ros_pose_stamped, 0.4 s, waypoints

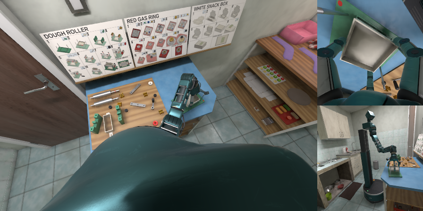R 442 -377 69, 0 0 -100, -17 98 0, 123, tips 0 -70 154, 60 35 153, -60 35 153. Base. Camera 91 -21 781, 45 -16 -88, -34 -94 0
pose: {position: {x: 0.4419, y: -0.3770, z: 0.0689}, orientation: {x: 0.087, y: -0.996, z: 0.000, w: 0.002}}
gripper: {position: 0.1230}
thumb: {thumb_x: 0.0000, thumb_y: -0.0700, thumb_z: 0.1542}
index: {index_x: 0.0604, index_y: 0.0349, index_z: 0.1529}
middle: {middle_x: -0.0603, middle_y: 0.0348, middle_z: 0.1528}
base: {forward: 0.0000, left: 0.0000, turn_left: 0.000}

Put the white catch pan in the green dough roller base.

pose: {position: {x: 0.4420, y: -0.3772, z: 0.0578}, orientation: {x: 0.087, y: -0.996, z: 0.002, w: 0.000}}
gripper: {position: 0.1081}
thumb: {thumb_x: 0.0000, thumb_y: -0.0600, thumb_z: 0.1552}
index: {index_x: 0.0364, index_y: 0.0199, index_z: 0.1539}
middle: {middle_x: -0.0353, middle_y: 0.0188, middle_z: 0.1538}
base: {forward: -0.0006, left: 0.0000, turn_left: 0.000}
